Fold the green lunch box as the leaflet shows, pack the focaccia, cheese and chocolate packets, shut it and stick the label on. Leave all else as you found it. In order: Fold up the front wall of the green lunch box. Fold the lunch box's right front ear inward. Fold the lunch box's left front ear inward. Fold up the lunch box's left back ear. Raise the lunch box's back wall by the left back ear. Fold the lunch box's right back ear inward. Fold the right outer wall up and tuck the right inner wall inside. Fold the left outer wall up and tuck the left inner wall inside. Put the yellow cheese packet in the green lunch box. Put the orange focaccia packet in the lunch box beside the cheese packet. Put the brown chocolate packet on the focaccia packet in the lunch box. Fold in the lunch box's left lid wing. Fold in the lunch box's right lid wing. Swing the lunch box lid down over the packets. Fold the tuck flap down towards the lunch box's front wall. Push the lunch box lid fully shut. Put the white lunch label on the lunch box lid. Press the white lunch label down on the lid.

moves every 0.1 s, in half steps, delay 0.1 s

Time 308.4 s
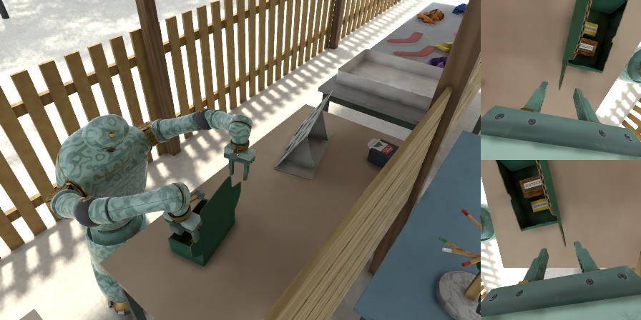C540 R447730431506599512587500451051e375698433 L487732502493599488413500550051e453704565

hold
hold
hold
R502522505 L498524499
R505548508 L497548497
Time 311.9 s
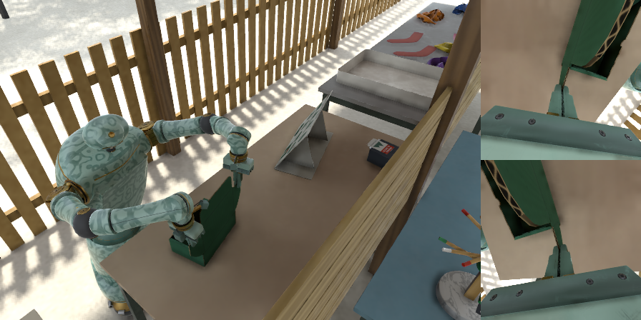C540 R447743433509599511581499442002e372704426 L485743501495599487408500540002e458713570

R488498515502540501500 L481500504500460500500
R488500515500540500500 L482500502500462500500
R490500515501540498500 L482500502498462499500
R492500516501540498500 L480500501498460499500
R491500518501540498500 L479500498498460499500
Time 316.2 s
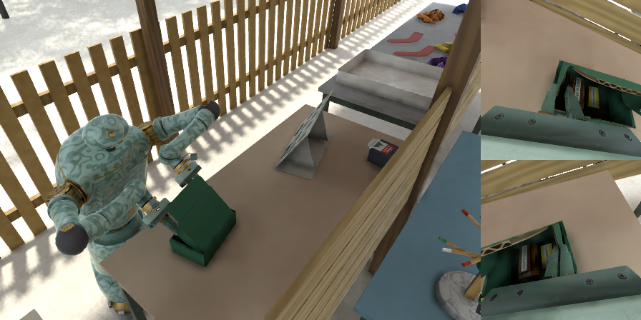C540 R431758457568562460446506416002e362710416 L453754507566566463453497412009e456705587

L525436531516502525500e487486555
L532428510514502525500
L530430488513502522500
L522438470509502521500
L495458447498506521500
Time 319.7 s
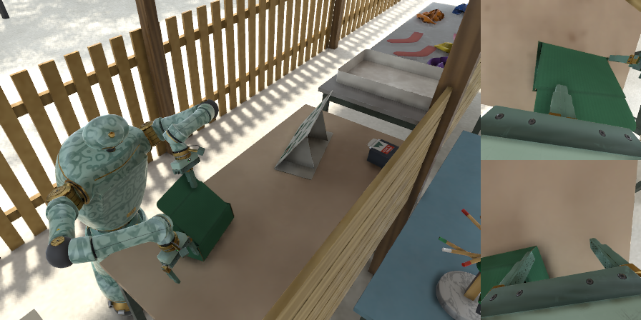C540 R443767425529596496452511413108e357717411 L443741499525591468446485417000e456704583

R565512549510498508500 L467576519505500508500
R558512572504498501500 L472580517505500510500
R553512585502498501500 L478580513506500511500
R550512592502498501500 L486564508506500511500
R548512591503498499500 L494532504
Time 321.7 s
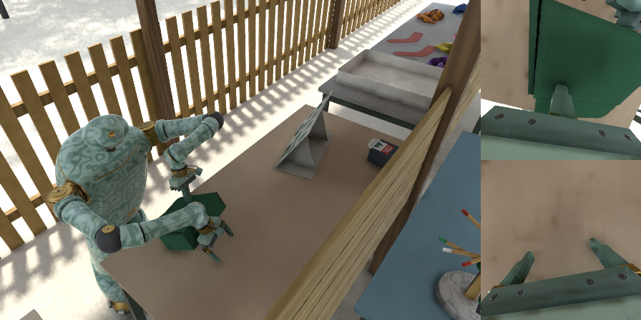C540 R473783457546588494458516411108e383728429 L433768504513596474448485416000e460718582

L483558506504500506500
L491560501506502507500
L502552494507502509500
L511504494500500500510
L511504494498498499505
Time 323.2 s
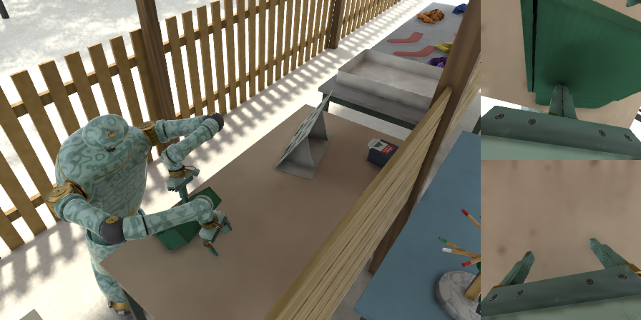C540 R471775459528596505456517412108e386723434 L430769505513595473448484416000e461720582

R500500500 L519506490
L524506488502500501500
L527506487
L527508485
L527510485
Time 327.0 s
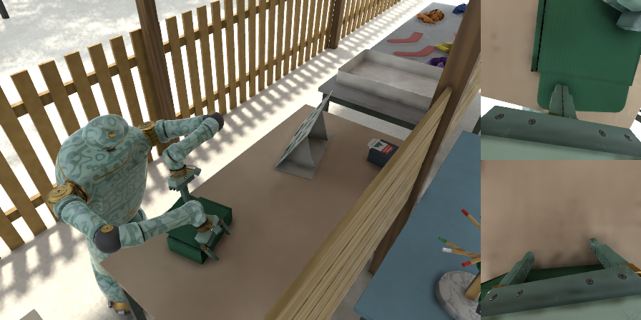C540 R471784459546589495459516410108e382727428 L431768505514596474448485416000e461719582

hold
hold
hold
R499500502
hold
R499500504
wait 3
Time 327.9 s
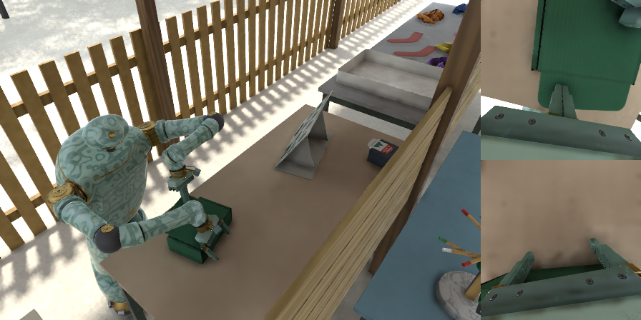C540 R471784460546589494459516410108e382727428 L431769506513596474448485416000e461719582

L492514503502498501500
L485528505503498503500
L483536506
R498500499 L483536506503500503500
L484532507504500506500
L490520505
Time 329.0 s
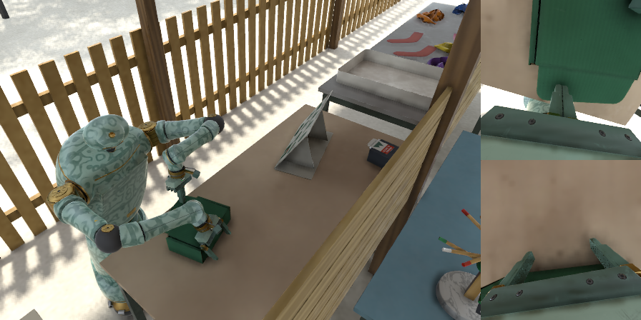C540 R470783460544590495458515410108e383726429 L426768506503598481451485414000e461720579

R483476511514498525500 L428488476505500510500
R483476511514500525500 L453494484
R483476511514500525500 L481498495
R489484506509500516500
hold
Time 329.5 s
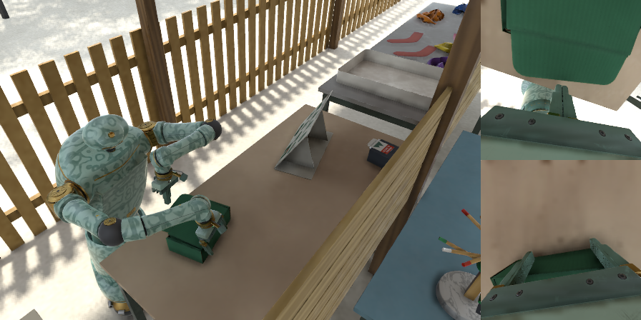C540 R466777462523597507455517412108e385722433 L412765501496599485452485413000e459719567

hold
hold
hold
L503530499
L508558497499502502500
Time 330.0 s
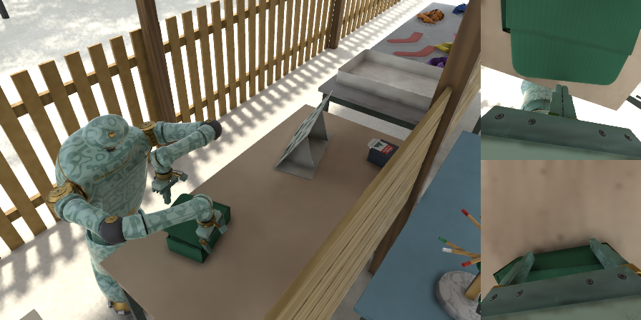C540 R466777462520598509455517413108e386722434 L412765502496599485452485413000e459719567

L521550491498502499500
R499498502 L534518483
L544492476496500494500
L552482471495500492500
L558478467494498489500
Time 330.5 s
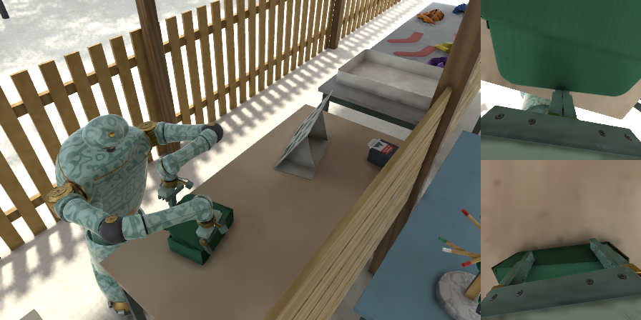C540 R466776462521597508455517412108e386722434 L419772498497599484451485414000e460723569

L559476465492498486500
L560482465489500483500
L558492467488500480500
L549514472488500476500
L536528479488500476500
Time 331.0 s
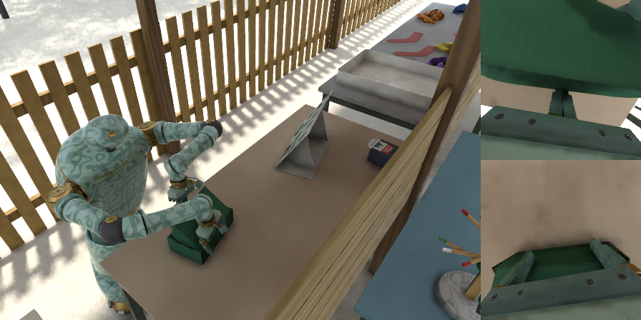C540 R466776462521597509455517412108e386722434 L433769491508597478450485415000e459720569

L517522489491500484500e501502503
L506508496
L500500500
hold
hold
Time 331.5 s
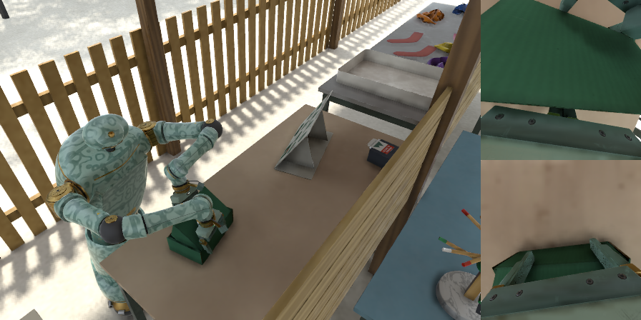C540 R466776462520598509455517413108e386722434 L438773488519594472448485416000e459720569

R503504499494500489500
R508506497487500478500
R508508495484500470500
R508510495484500470500
R508510495483500472500
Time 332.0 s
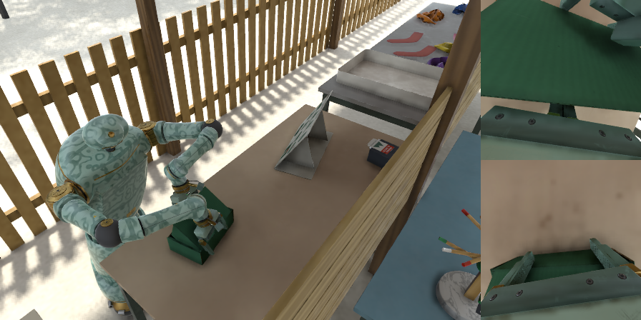C540 R467777461536593500457517411108e383722430 L438773488519594472448485416000e459720569

R508512495483498472500
R510516495484498470500
R510518495483498472500
R505518498488498480500
hold
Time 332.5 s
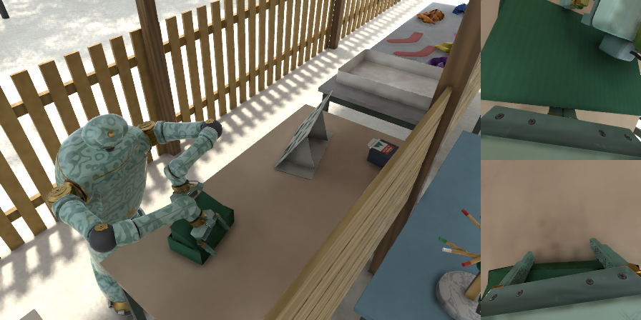C540 R470777460557582489461515409108e380723426 L437773488519594472448486416000e459720569

hold
hold
L479470511501500503500
L457444522500500504500
L459424523
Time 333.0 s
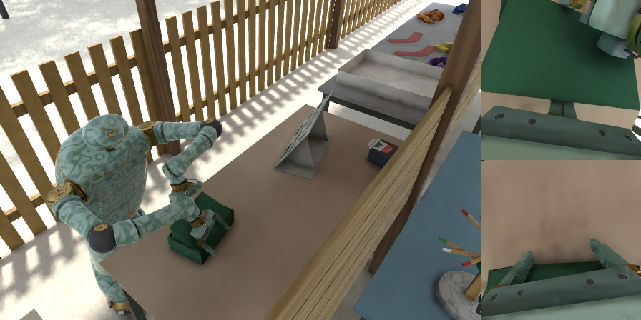C540 R470777460557581490461516409108e379723426 L435770489518594472448485416000e459719569

L478424513500500500500
L508436495499500497500
L536454479498500495500
R500510500499500508500 L555482470498500495500
R498500499504500517500 L558508467498500495500
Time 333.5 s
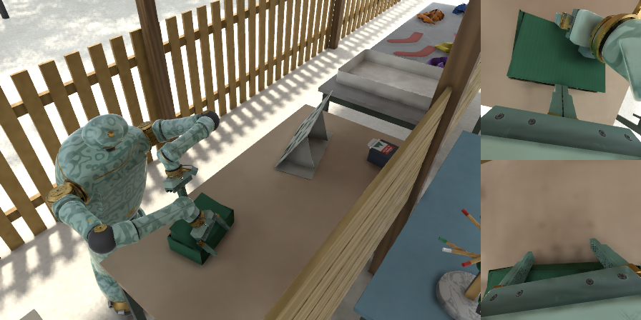C540 R470777460558581490461516409108e379723425 L435754489520594471448485416000e457710570

R498490499505498519500 L536536478
R500482500506498517500 L509548493499500497500
R497484503505500510500 L495534502
hold
hold
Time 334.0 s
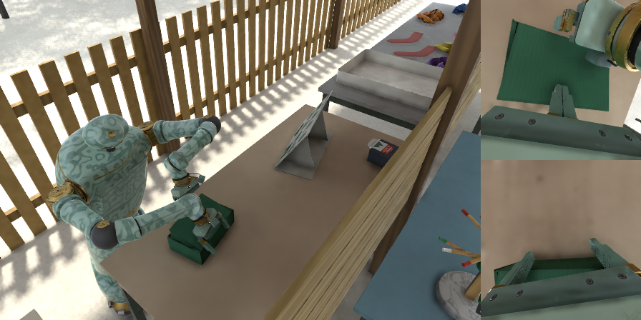C540 R469775461546588495459516410108e381721428 L441762485522593470448486416000e458714568

L499502502
R500498500
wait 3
L497502501
L497506501
L497512501
L497512501
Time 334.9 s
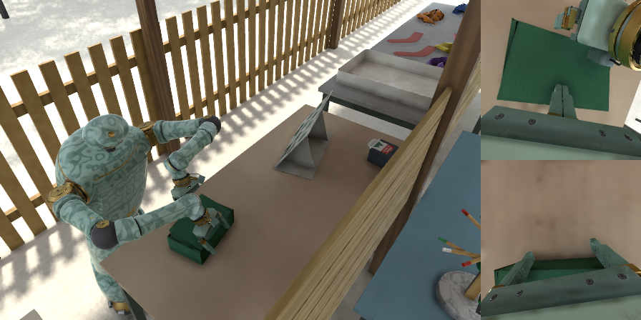C540 R470775460546588495459516410108e381721428 L441763486522593470448485416000e458715569

L500498500
hold
L500498500
hold
hold
hold
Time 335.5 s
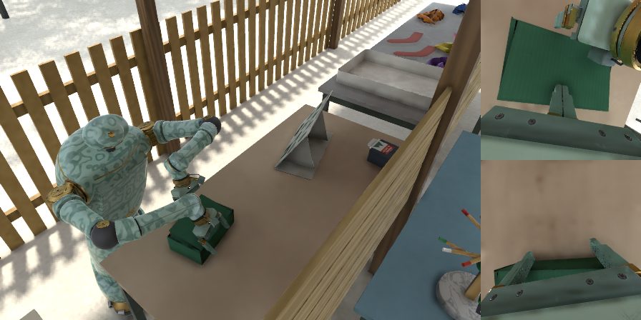C540 R470775460546588495459516410108e381721428 L441763485522593470448486416000e458715569

R484494468505498498460 L511478528496504500500
R468488434508496495460 L524458554491508501500
R459486416511496494460 L535466571484508502500
R459488418511496494460 L543492577480510503500
R456494425512496492460 L550508581477510504500
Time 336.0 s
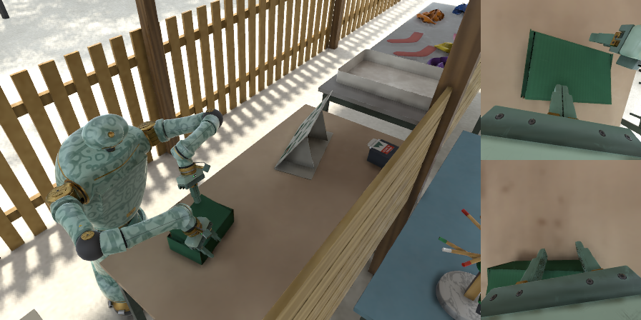C540 R462772445550586502463524410029e368724416 L448758498518590460443476421000e460718589

R446498434512494492471 L549508579477510504500
R433502446515492489500 L545508577477510504500
R427510457516490487500 L542514570477510504500
R427514478514490486500 L534532550477510504500
R430516499514490486500 L524552526478510502500
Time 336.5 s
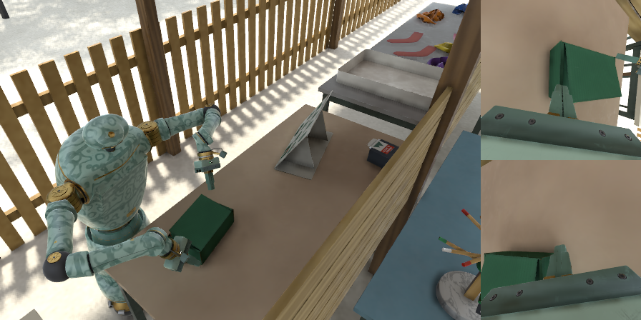C540 R448773433558580515471537412000e349730406 L459761516511580442438460433000e455730617

R432520527513490488500 L514574503478510500500
R436522550511490487500 L505584487479510498500
R441522565509492488500e445516494 L498578478482508497500e493534506
R444522568509492488500e452514497 L493560474485506499500
R456518564508492490500 L486532469492504499500
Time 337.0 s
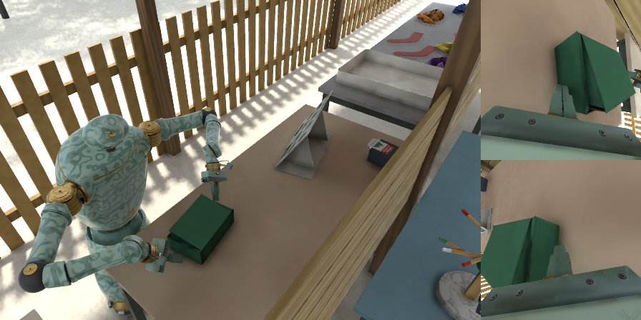C540 R431779443565571527483548414000e329737401 L461780514506568427433449447000e449741627

R471514558507494492500 L482512469
R495506547 L486500480
R509502538 L494498493
R511498521
hold
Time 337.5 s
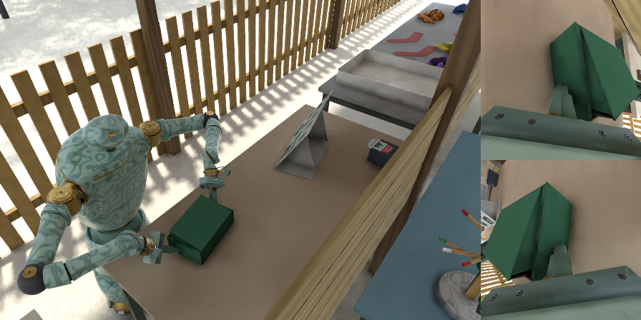C540 R427782454567567531488552415000e327740401 L459783510505567426432448448000e451744623

hold
R503500508
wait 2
R507490505506498507500 L497490490503500510500
R509480504511498517500 L500480489508500518500
R515470499516498525500 L505470487513502527500
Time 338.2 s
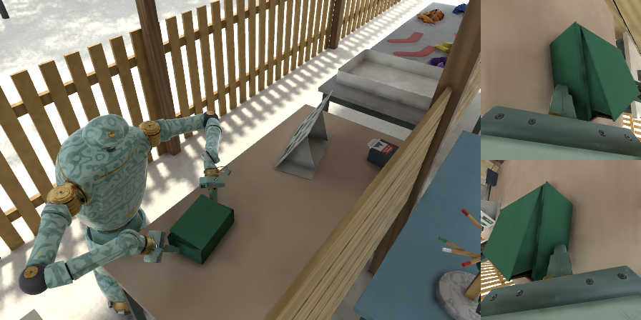C540 R427781455566568532486553416000e328740401 L459782510505568427434447447000e452743623

R517466500519498529500 L508464486516502530500
R520464499520498531500 L510462485517502534500
R520464497522498532500 L511464483517502534500
R523466496522498532500 L513466482517502534500
R524468494522500532500e556476515 L515468482517502534500
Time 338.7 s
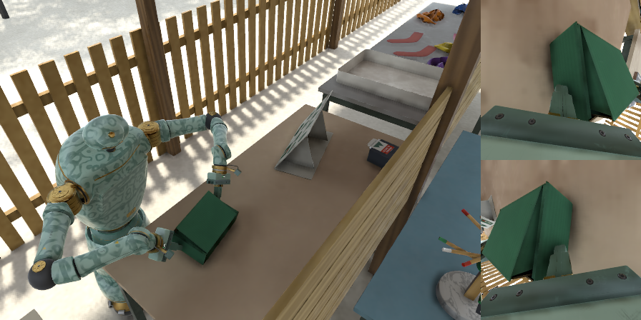C540 R431773452546577543472559425000e338734402 L463774508485577438449441438000e457739613

R526472495521500534500 L516470480517500534500
R528472494522498532500 L518472481517500534500
R528476494522498532500 L519476479519502535500
R529478492522500532500 L521478478519502535500
R529480492520500531500 L519478477515500534500
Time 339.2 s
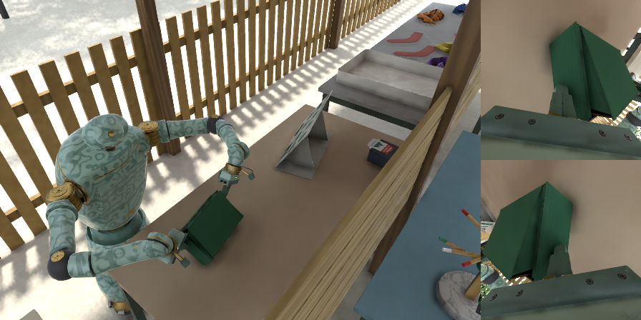C540 R437767449522579558453560435000e353729407 L469768504461579452467440428000e461734597

R528482494519500529500 L519482479514500531500
R526486495517500524500 L518486481513500527500
R522488498514500518500 L513486483511500521500
R515492501509500510500 L503490486506500513500
R506494507505500504500 L497494492
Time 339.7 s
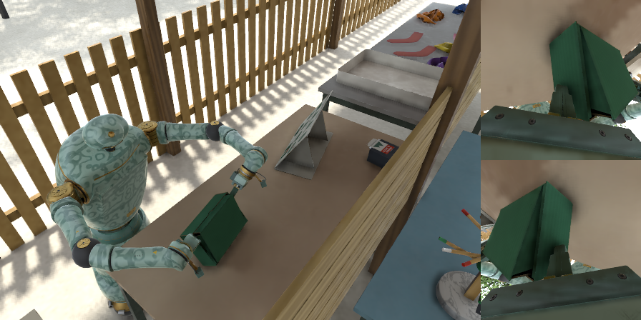C540 R444763445504573569439556444000e370727417 L475764500442573463482444419000e462730578

hold
hold
hold
R495500513497498490500 L487498499492500493500
R487502518490498481500 L479502505487500484500
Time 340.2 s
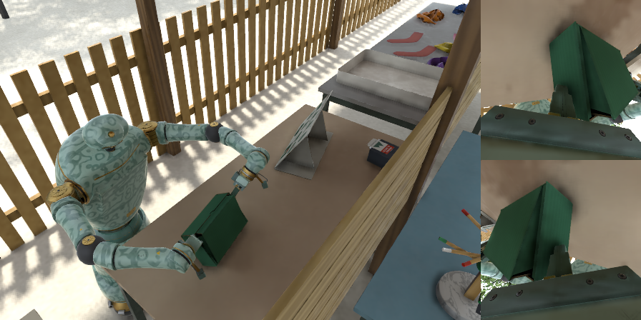C540 R444763445502572569438555445000e371727418 L475764500441572464482445418000e462729576

R477506521487500473500 L469506509483500476500
R474510524484500468500 L466510510481502471500
R474514524483500466500 L464512510480502469500
R474516524483498466500 L466516510479500466500
R474518524481498465500 L466518510478500468500
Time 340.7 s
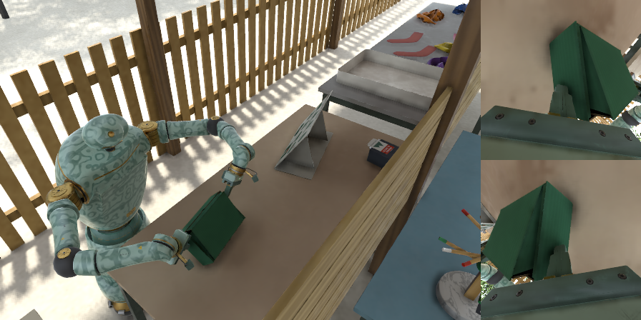C540 R438766449522579558452560436000e356729409 L469768504460579453468440427000e462733594

R476520523481498465500 L466520510478502468500
R479522522483498466500 L469522509480502469500
R479524522483498466500 L471522508478502468500e483512556
R479526520483500466500e449512489 L472526506478502468500
R482528519483500466500 L474528505479500466500
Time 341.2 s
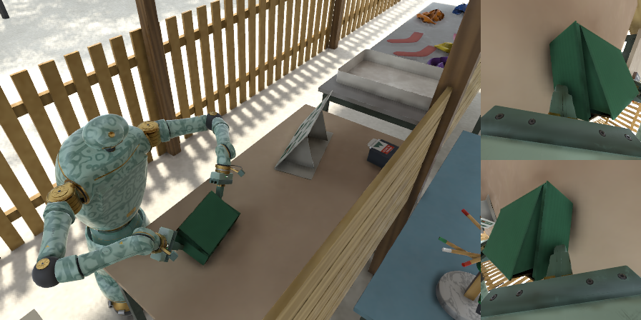C540 R432773452545578544471559425000e340733403 L463774507484577439449440438000e458737611

R485528518482498468500 L475528503480500469500
R487530517484498470500 L478528502481502471500
R492524514487498473500 L483524500485502477500
R495518513491498479500 L485518499488502482500
R498510512494498487500 L488510498492502488500
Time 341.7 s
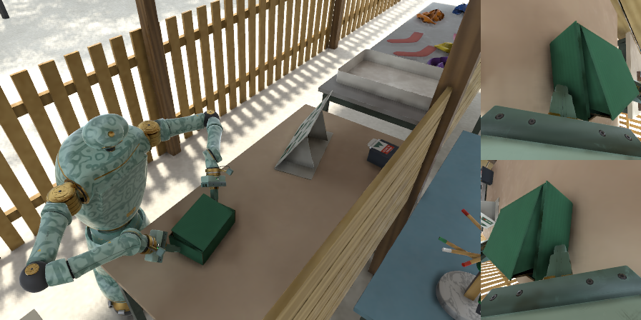C540 R428781454565569532486553416000e329738401 L459782509504569427434447446000e452742622

R499506508497498492500 L492506499494502493500
R491502490 L501500513
R482502474 L511490528500502500500
R486500475 L511456532507498503500
L503422525514494503500
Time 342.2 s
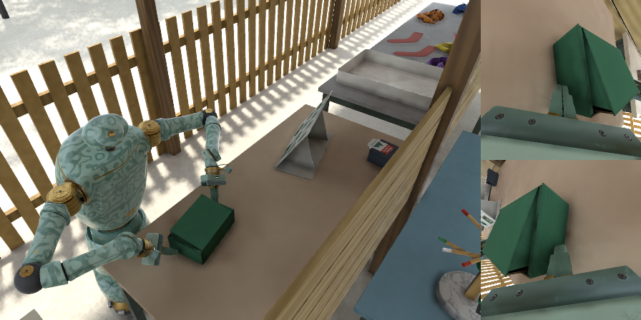C540 R425782451567567532488552415000e325738401 L461781513506568427433448447000e450742626

L495408518518492503500
L491410512520492503500
L483428489521492502500
L471450463523490500500e538448424
L462472438525490497500
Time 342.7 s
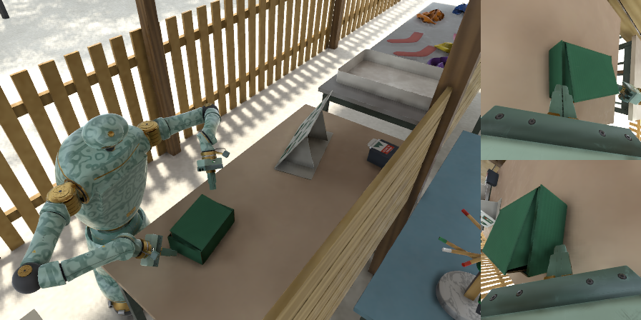C540 R425781451567567532488552415000e324738401 L458761515509579439438457435000e453732622

L456484425526490495500
L452488419526488495500
L454492420526488495500
L458500426524490494500
L464510437519492495500
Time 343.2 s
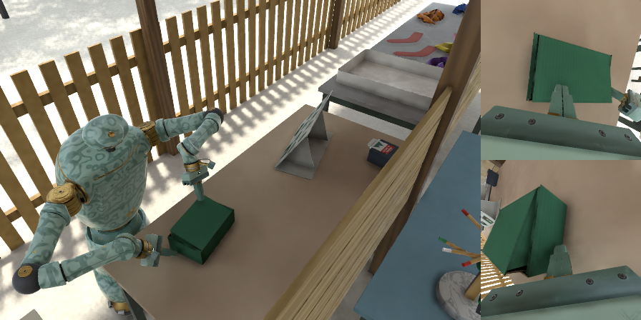C540 R425782451567567532488552415000e324739401 L447757495517590461444476421000e460718589

L471522452512496496500
L481530467506498496500
L489522483
L496508494
L500500500500500500500
